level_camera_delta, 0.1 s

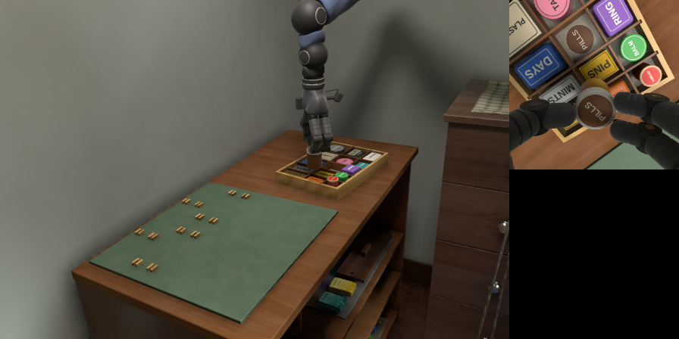R 139 483 1223, 0 100 0, 21 0 -98, 33, tips 0 -29 158, 15 27 160, -15 27 160. Camera 597, -3 40 91, 100 7 0

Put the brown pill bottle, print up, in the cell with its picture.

R550507534500520499485t500504498i500496498m500496498
